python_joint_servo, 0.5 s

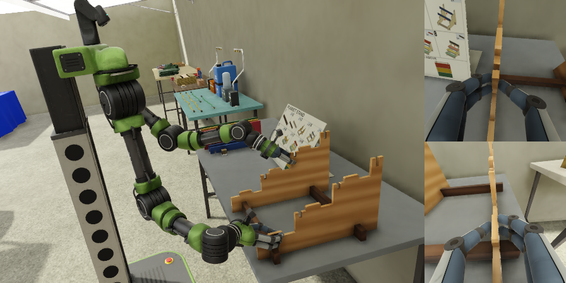R joints 72 6 92 75 -108 18, 424 -579 74, 92 -13 -38, -14 -99 0, 6, tips 0 -12 145, 12 11 147, -12 11 146. L joints -48 42 62 6 -45 108, 659 -332 176, 78 -7 -62, -13 -99 -4, 6, tips 0 12 145, 12 -12 146, -12 -11 146. Torso joints 518. Base. Camera 27 -1239 692, 31 89 -35, 92 -36 -12
right.servo_j([1.259, 0.096, 1.612, 1.306, -1.883, 0.307])
right.gripper.move(0.006)
right.move_thumb(0.000, -0.012, 0.145)
right.move_index(0.012, 0.011, 0.147)
right.move_middle(-0.012, 0.011, 0.146)
left.servo_j([-0.845, 0.740, 1.089, 0.106, -0.790, 1.890])
left.gripper.move(0.006)
left.move_thumb(0.000, 0.012, 0.145)
left.move_index(0.012, -0.012, 0.146)
left.move_middle(-0.012, -0.011, 0.146)
torso.move(0.518)
base.move(0.000, 0.000, 0.000)

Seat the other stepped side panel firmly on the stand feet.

right.servo_j([1.259, 0.097, 1.611, 1.307, -1.884, 0.307])
right.gripper.move(0.018)
right.move_thumb(0.000, -0.017, 0.145)
right.move_index(0.012, 0.017, 0.147)
right.move_middle(-0.012, 0.017, 0.146)
left.servo_j([-0.844, 0.740, 1.087, 0.106, -0.789, 1.890])
left.gripper.move(0.018)
left.move_thumb(0.000, 0.018, 0.145)
left.move_index(0.012, -0.016, 0.146)
left.move_middle(-0.012, -0.017, 0.146)
